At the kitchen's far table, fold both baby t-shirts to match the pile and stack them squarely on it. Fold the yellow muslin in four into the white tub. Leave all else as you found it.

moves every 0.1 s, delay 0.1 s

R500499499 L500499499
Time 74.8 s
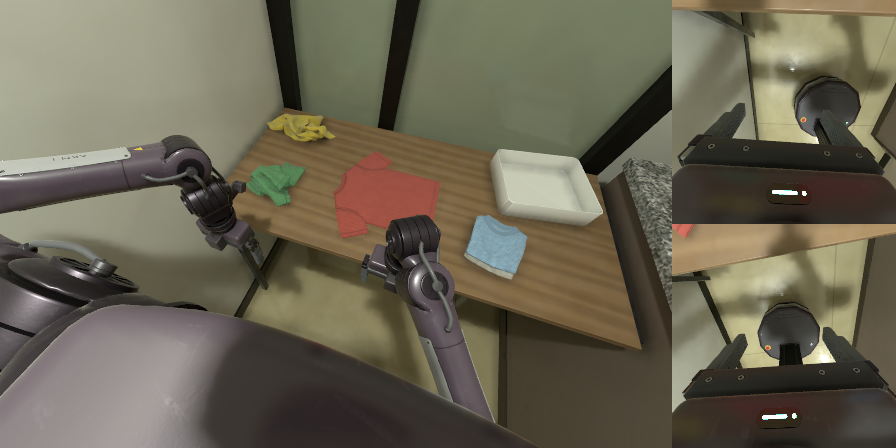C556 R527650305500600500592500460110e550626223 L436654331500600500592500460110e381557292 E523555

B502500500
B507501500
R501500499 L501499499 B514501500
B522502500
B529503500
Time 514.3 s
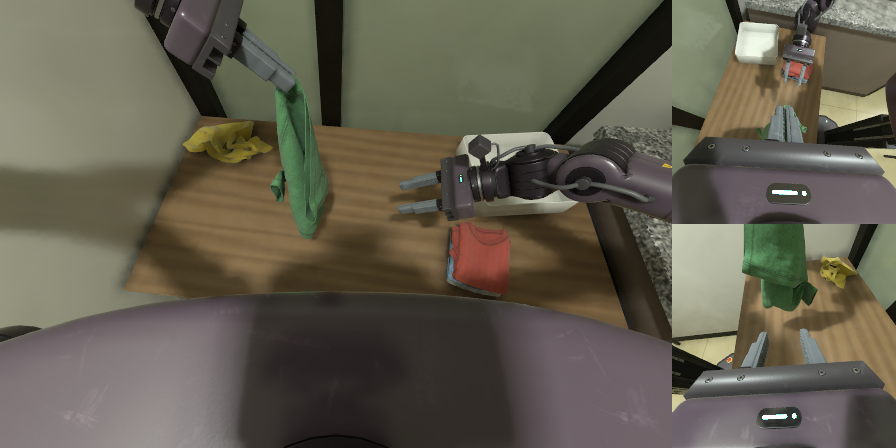C564 R529620320416553512514500599045e626550252 L482561329571571500501500400002e379532277 E500564

hold
R499499499
hold
hold
hold
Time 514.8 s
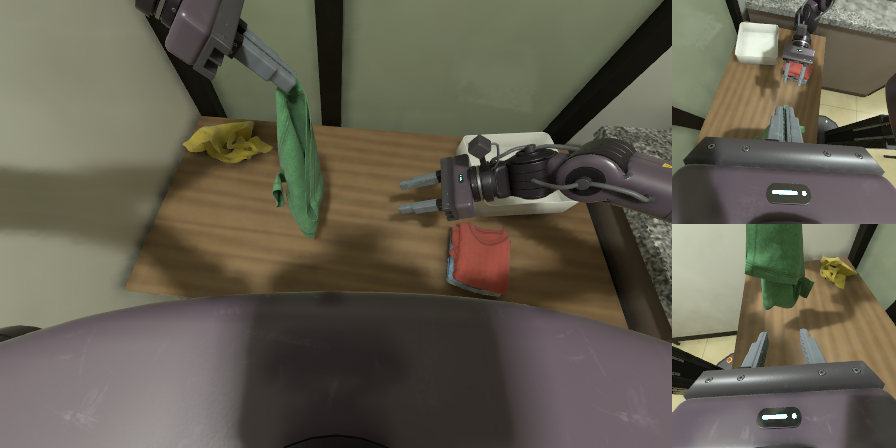C564 R529620320416553512514500599045e626550252 L483562329571571500501500400002e379532277 E500564

hold
hold
R499499499 L498499498
hold
hold
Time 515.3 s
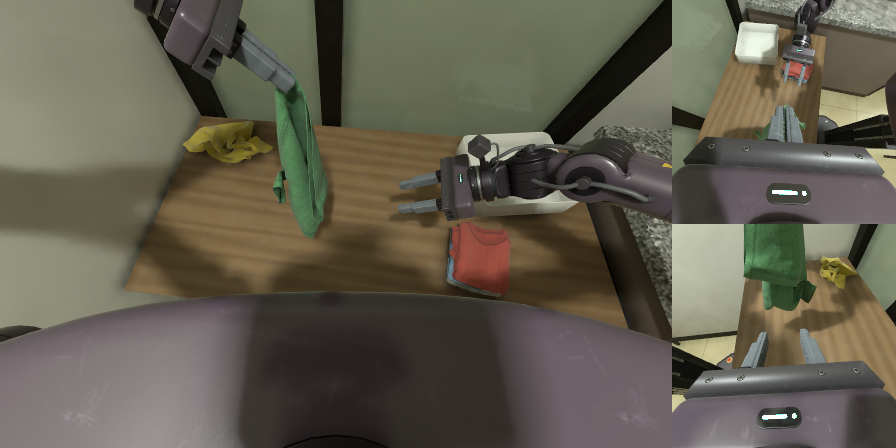C564 R529620320416553512514500599045e626550252 L482561328571571500501500400002e379532277 E500564

hold
hold
hold
hold
hold
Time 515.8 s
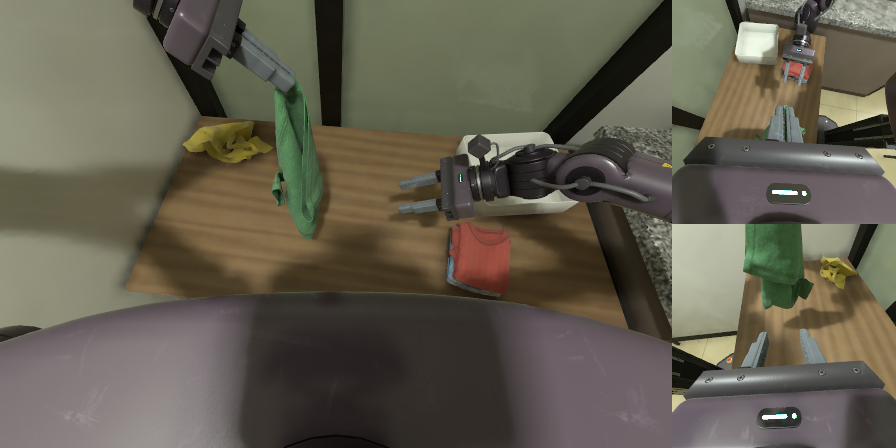C564 R529620320416553512514500599045e626550252 L482561328571571500501500400002e379532277 E500564

hold
hold
hold
hold
hold
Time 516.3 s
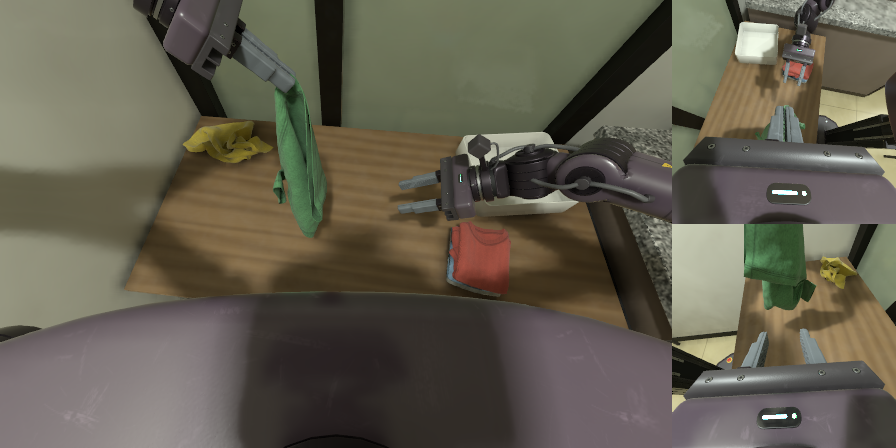C564 R529620320416553512514500599045e626550252 L482561328571571500501500400002e379532277 E500564

hold
hold
hold
hold
hold
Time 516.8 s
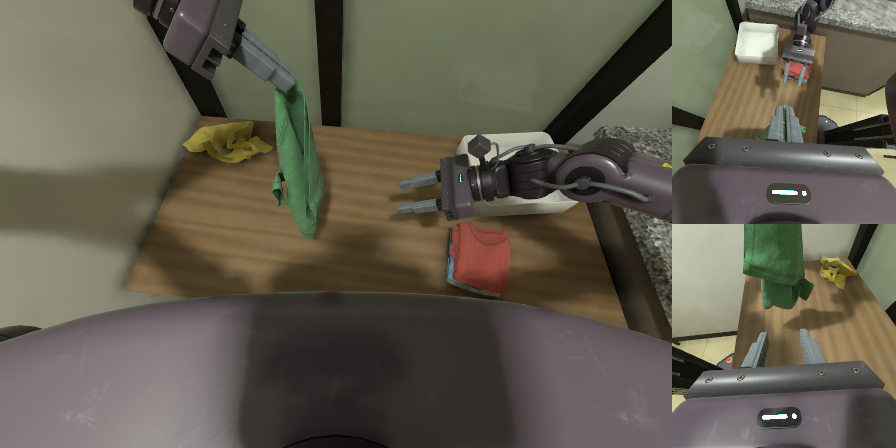C564 R529620320416553512514500599045e626550252 L482561328571571500501500400002e379532277 E500564

hold
hold
hold
hold
hold
hold
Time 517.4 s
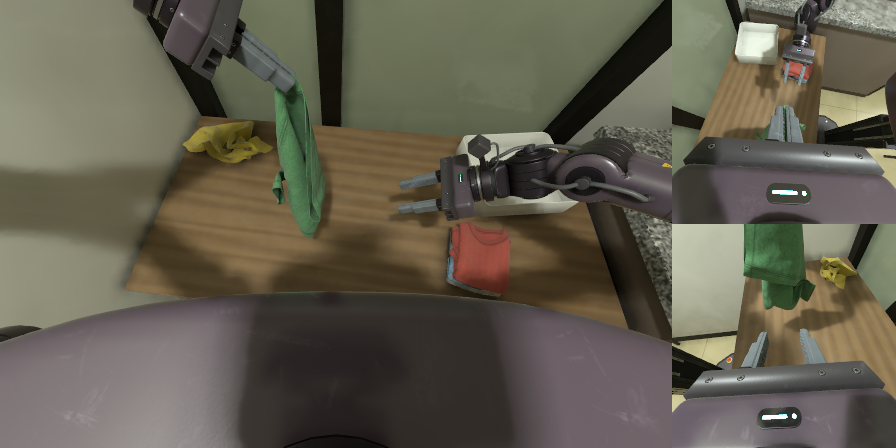C564 R529620320416553512514500599045e626550252 L482561328571571500501500400002e379532277 E500564

hold
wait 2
R499499499500500500510 L500500499
R499499499500501500500 L500500502500498500500
R500499500500503500500 L500499505500496500500
R500499500500504500500 L501499506501495500500
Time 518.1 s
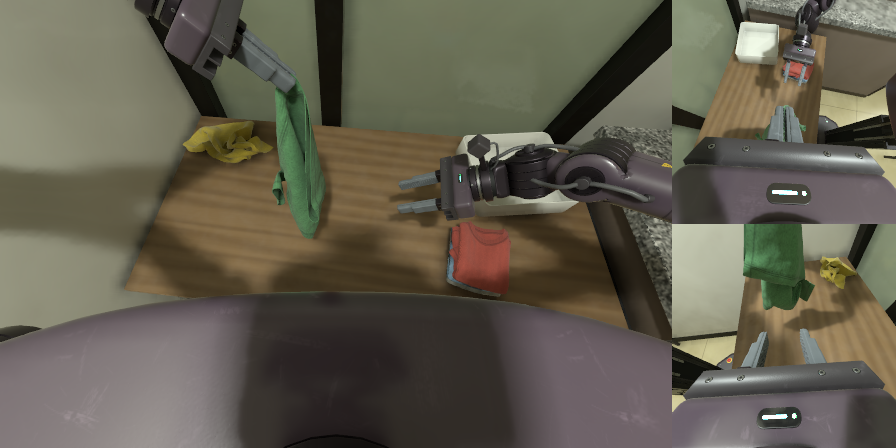C564 R529620321416553513515500599054e626550252 L482562329570571502503499400002e379532277 E500564

R500499500500504500500 L501499507501495501500
R499500501500505500500 L501499507500494501500
R499500501500505500500 L501500509500493501500
R499499501500505500500 L502500509500493501500e503495503
R499499501500506500500 L502500509500493501500
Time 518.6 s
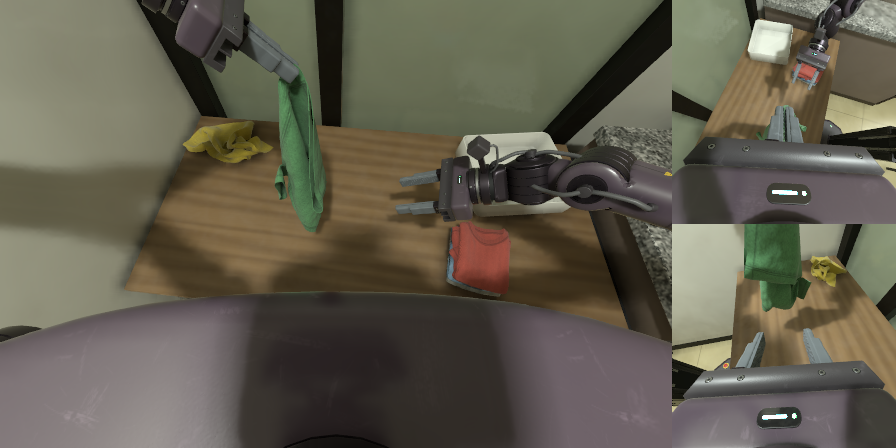C564 R529620322418553520524500597055e627551249 L483562335569572510514500401002e380531278 E500564

R499499502500506500500 L502499509500493501500
R499500502500506500500 L501500508500492501500
R498499502501506500500 L502500509500492501500
R498499502500506500500 L502500509500492501500
R498499503500507500500 L501500509500491501500
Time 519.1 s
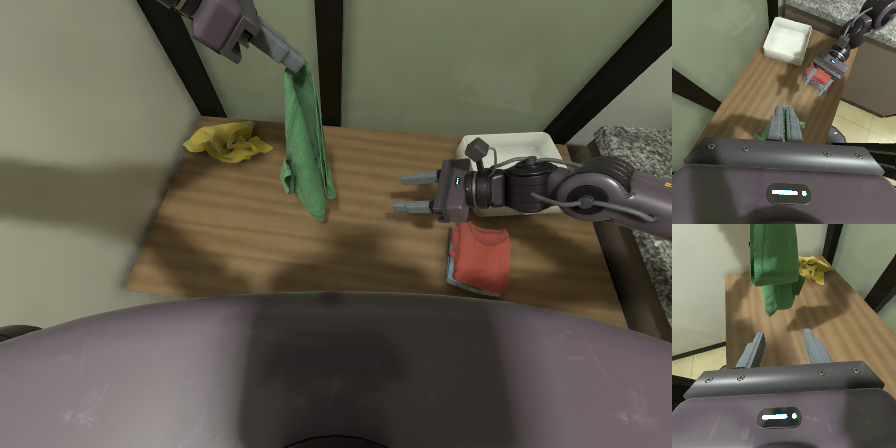C564 R528620323420553529534500594055e627551248 L484562340565573518527500404002e382530280 E500564

R498499503500507500505 L501500509500491501500
R498500502500507500500 L502500509500491501500
R498500503501507500500 L502500508500491501500
R498499503500507500500 L502501508500491501500
R497499504500507500500 L502501508499491501500
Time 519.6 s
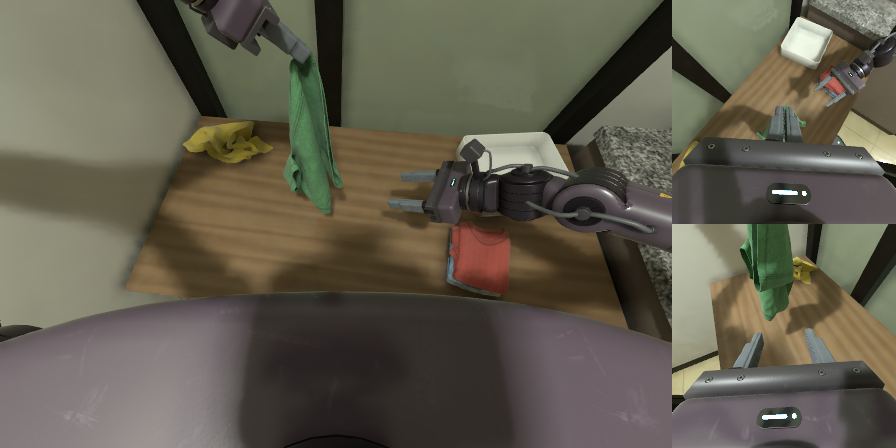C564 R528620325425553539546500589060e627552247 L486562345560575528543500410002e384528283 E500564

R496499504500506500500 L502501507499491501500
R495499504500506500500 L502502506500492501500
R494499504500506500500 L502502506500492501500
R494499504500506500500 L502501506499492501500
R494499504501506500500 L502501506499492501500
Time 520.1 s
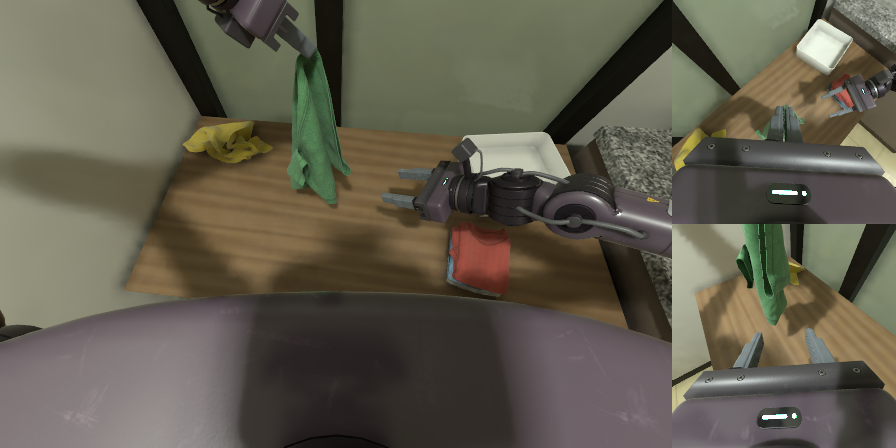C564 R525620328430553548557501582060e627552249 L487564350553576537557500418002e388527286 E500564

R494499504501506500500e498497514 L502502505500492501500
R494500504500505500500e497496515 L502502504500493501500
R494499504500505500500e497499513 L502501503500494501500
R494500503500505500500e497501512 L502501503500494500500
R494499503500505500500e496502512 L502501503499494500500
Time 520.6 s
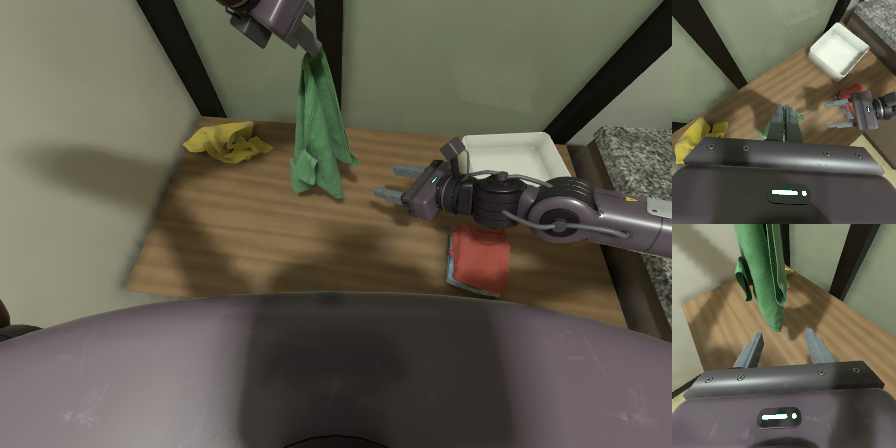C564 R522620331436553556566500575060e625552256 L489565353546578543569500427002e393525290 E500564

R494499503500504500500 L501501502499494501500
R495499502500503500500 L501501502500495501500
R497499501
L499500499
hold
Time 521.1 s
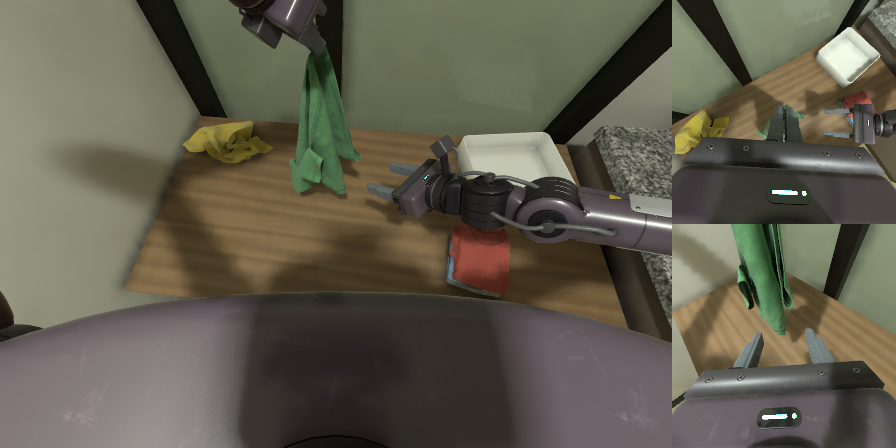C564 R520620333439553559570501571060e624552259 L490566355541579546574500433002e395523291 E500564

hold
hold
R500500499
hold
hold
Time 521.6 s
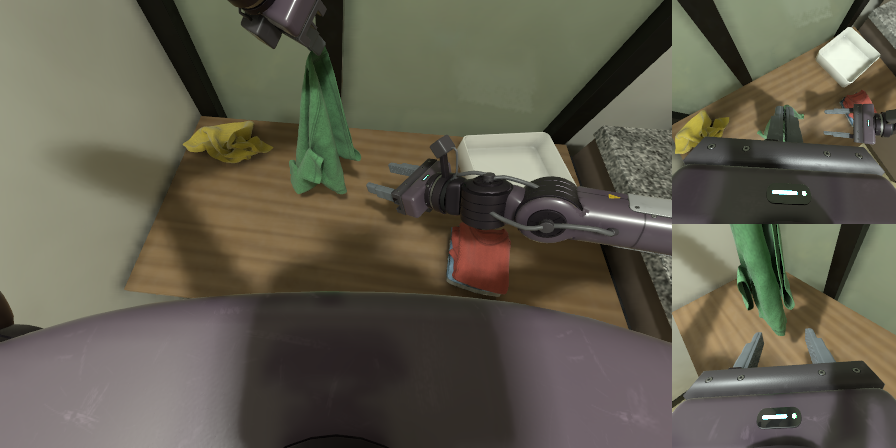C564 R520620333439553559570501571060e624552259 L490566355541579546574500433002e395523291 E500564

hold
hold
hold
hold
hold
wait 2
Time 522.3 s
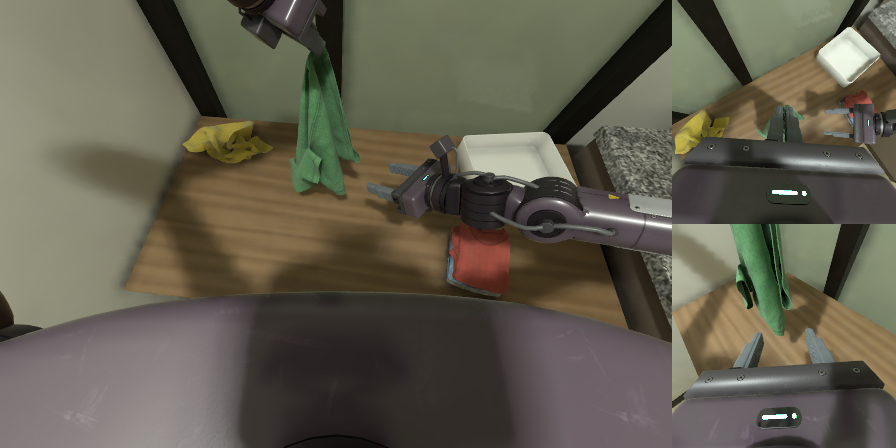C564 R520620333439553559570501571060e624552259 L490566355541579546574500433002e395523291 E500564

hold
hold
hold
hold
hold
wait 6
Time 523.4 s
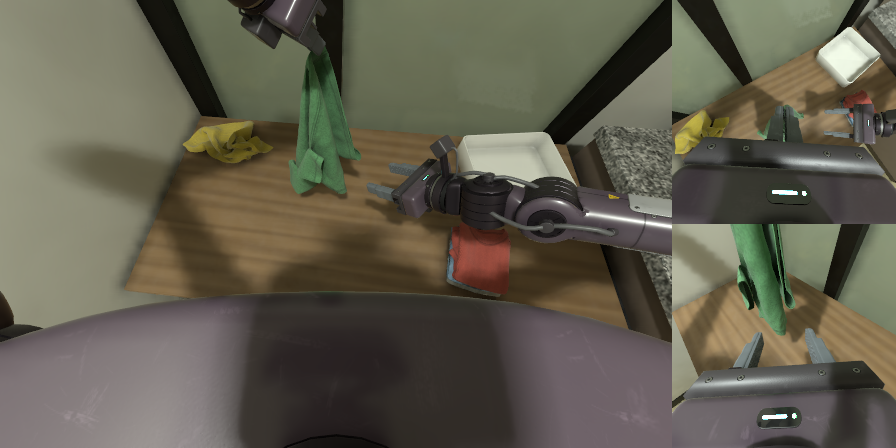C564 R520620333439553559570501571060e624552259 L490566355541579546574500433002e395523291 E500564

hold
hold
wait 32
R498497504501499500495
R496495509501498501500
R495494511501497501500
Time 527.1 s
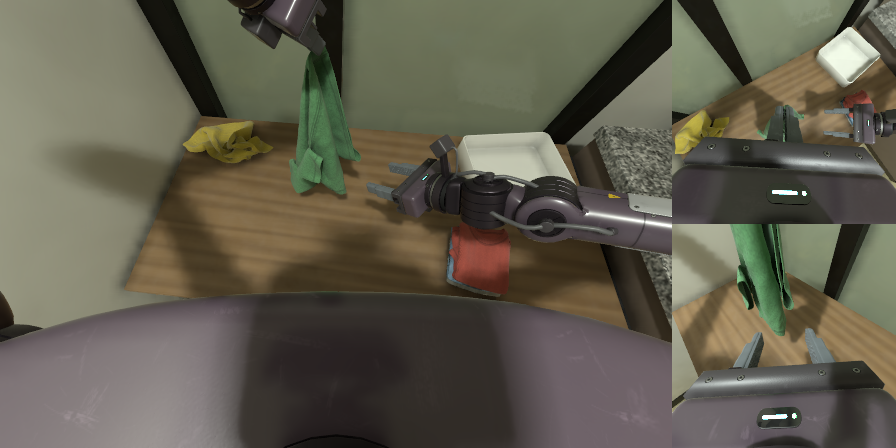C564 R520619334439552559570500572060e624552260 L490566355541579546574500433002e395523292 E500564

R494495511501496501500
R492496512502495501500
R492496513502495501500
R491497512502495502500
R490497511502495502500
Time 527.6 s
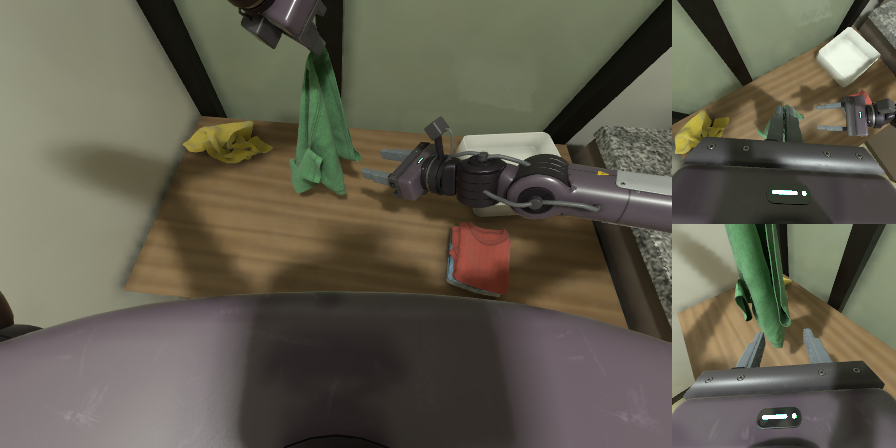C564 R516617342432549555563500578055e621551267 L490566355541579546574500433002e395523291 E500564

R490499510501496501500
R489500509
R489503508500499500500
R489505508e490499518
R489506507
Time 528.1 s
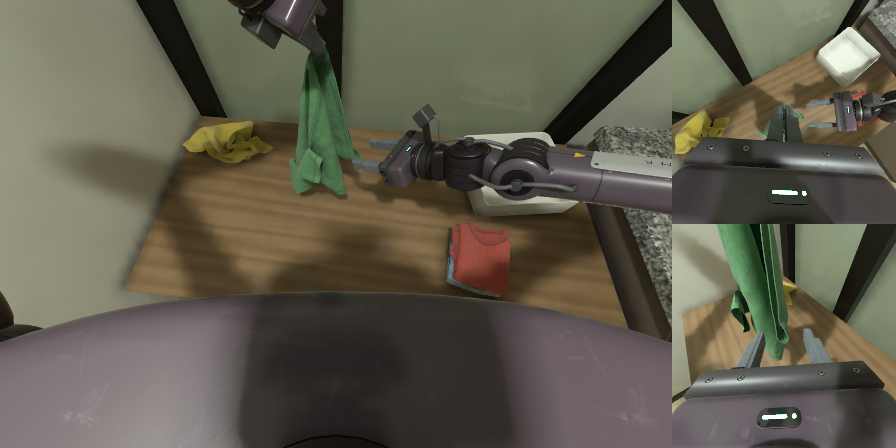C564 R510618348429547552559500581055e617552275 L490566355541579546574500433002e395523291 E500564

R489507506
R490508504
R492506503
R495503501
hold
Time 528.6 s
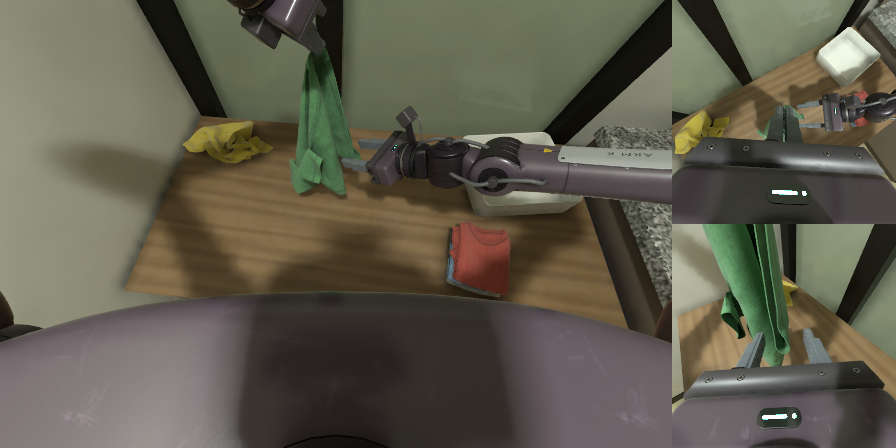C564 R505622351429547552559500581055e613553281 L490566355541579546574500433002e395523291 E500564

hold
hold
hold
R500500498501500500460
R500500499501500500460
R500499499500500500460
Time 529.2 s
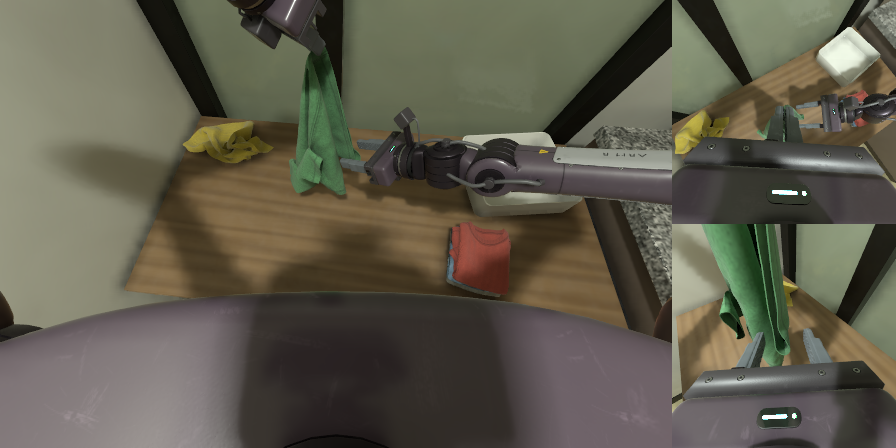C564 R505622351429547552559499581055e613554281 L490566355541579546574500433002e395523291 E500564

hold
hold
R499500499500500500460
hold
hold
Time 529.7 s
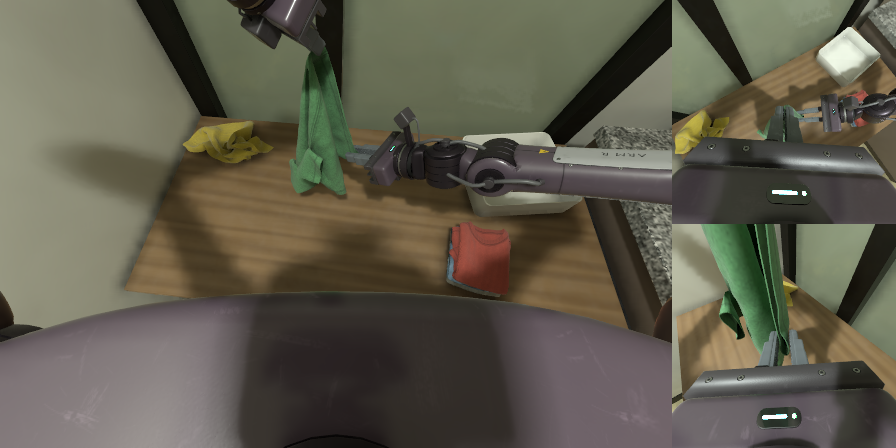C564 R505622351429547552559500581010e613554281 L490566355541579546574500433002e395523291 E500564

R500499498
hold
hold
hold
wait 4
R502494500499498499500 L498499499500502500500
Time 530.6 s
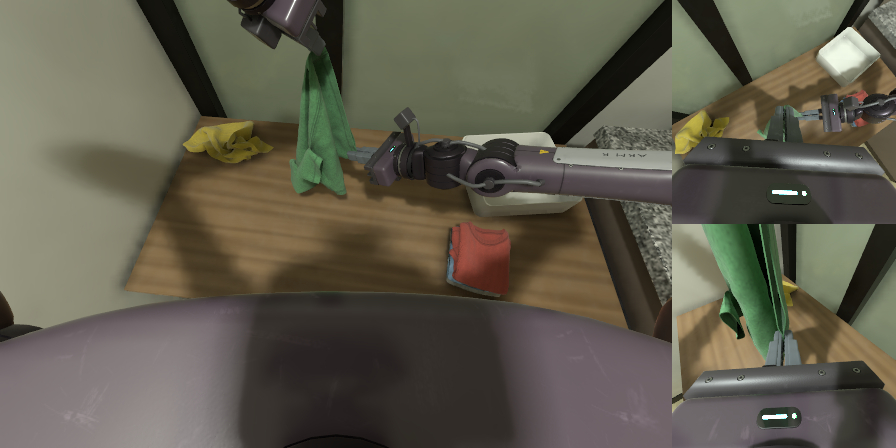C564 R505622351429547552559500581002e613554281 L490566355541579546574500433002e395523291 E500564

R504490500498496497500 L495499500500504500500
R505488500498495496500 L494499500500505499500
R505487500498494496500 L494500500500506499500e495501496
R505486500497494495500 L493500501500507500500
R506485501497494495500 L492500501500507500500
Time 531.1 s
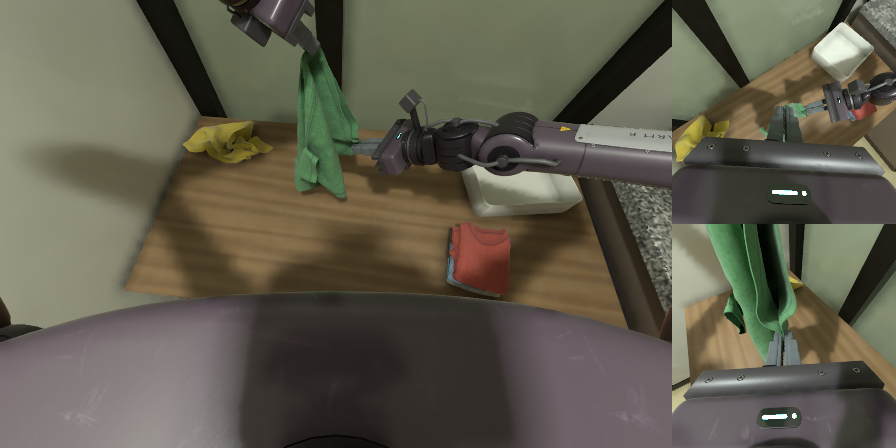C564 R508617351428553544552499585002e614549280 L487566356546578542568500426002e393524290 E500564

R507485501497493495500 L492501501500507500500
R507484502497493494500 L492501501500508500500
R507484503497493493500 L492501501500508500500
R507484503497493492500e493481507 L491501501500508500500
R508484504497493492500e491480508 L490501501500509500500
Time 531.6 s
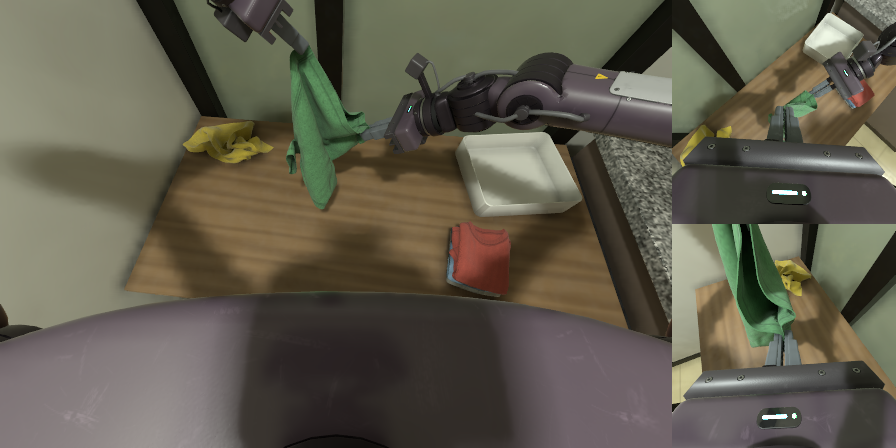C564 R512608353430563532541499591002e614542280 L483567357551579535556500417002e390526288 E500564

R509484505497493492500 L490502501500509500500
R509484505497493492500 L490503501500509500500
R510484506497494491500 L490504502500510500500
R509484506497493491500 L490505502500510500500
R508484505498493491500 L489506501500509500500
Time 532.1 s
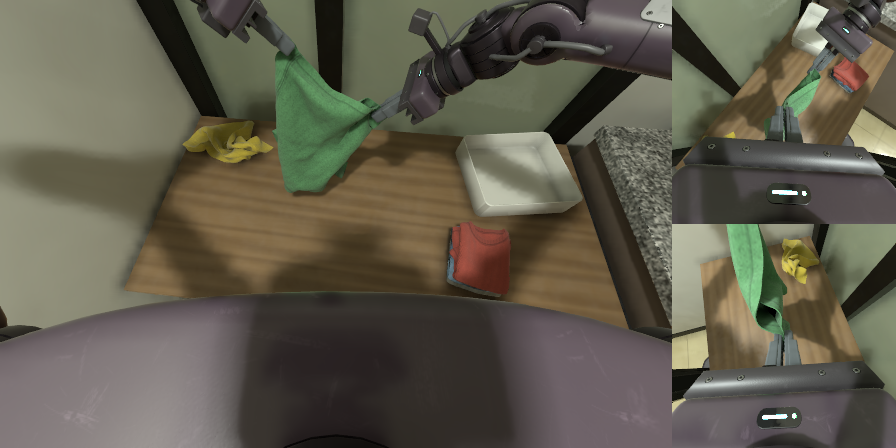C564 R517599357437576519528499596002e609532283 L478569359557579525540500408002e388528286 E500564

R507484504498493491500 L489506501500509500500
R506485504498494491500 L490506501500509500500
R505485504499494491500 L491507501500509500500
R505485503499494492500 L492507501500509500500
R505485503499494492500 L493507501500508500500
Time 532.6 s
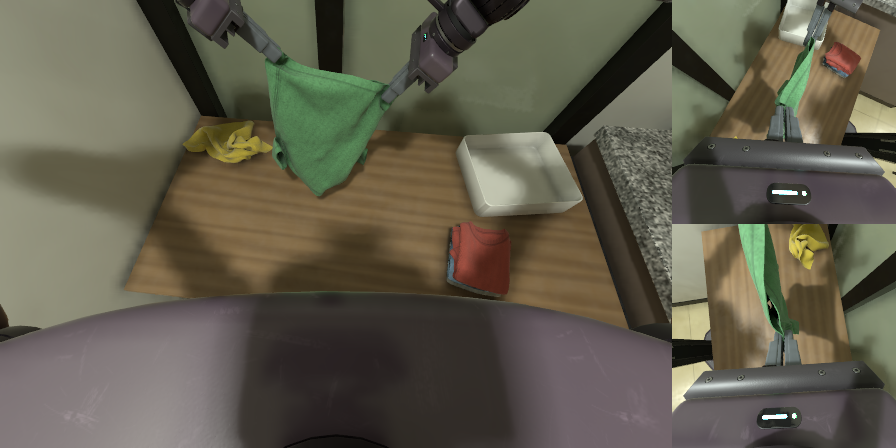C564 R521591359449586509516499599002e600522288 L472573360560578514524500403002e388529287 E500564

R505487502499494492500 L494508501500508500500
R505488502499495492500 L495508501500508500500
R504488502499495493500 L495508501500507500500
R504489501500495493500 L495508501500507500500
R503490501500496494500 L496508500501506501500
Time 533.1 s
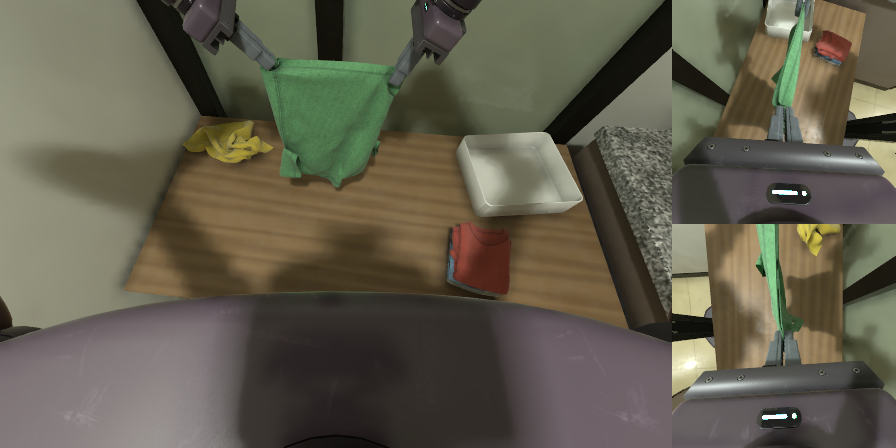C564 R523584361463593502505499600002e588511291 L469578362562578504507499400002e391529289 E500564

R503491501499496494500 L497507500501505501500
R502491500499496495500 L498506500500505500500
R501495499500498497500 L499504499
R501498499
hold
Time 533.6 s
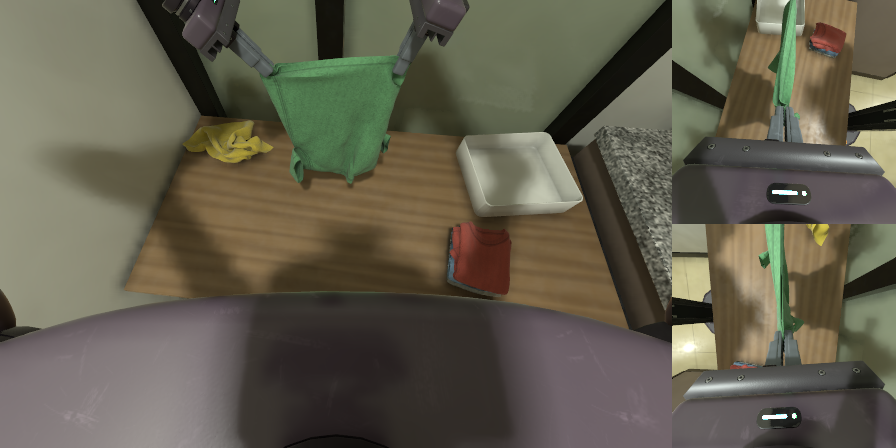C564 R524581362469595500500500600002e581507292 L468581362562578500501500400002e393529291 E500564

hold
hold
hold
hold
hold
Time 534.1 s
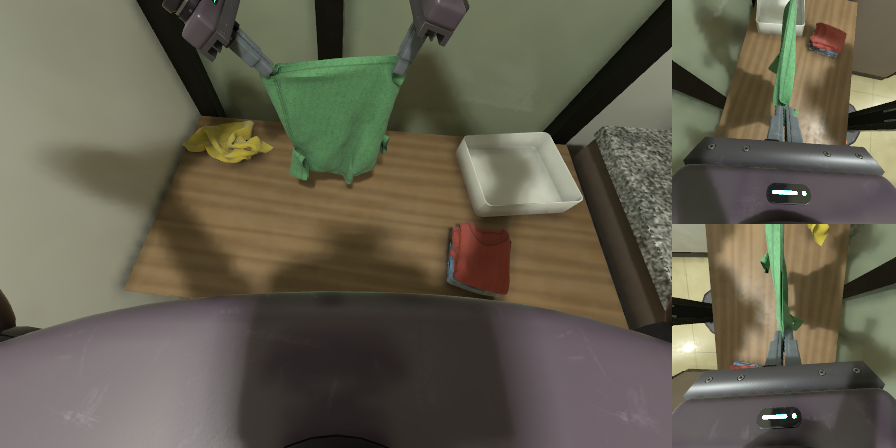C564 R524581362469595500500500600002e581507292 L468581362562578500501500400002e393529291 E500564

hold
hold
hold
hold
hold
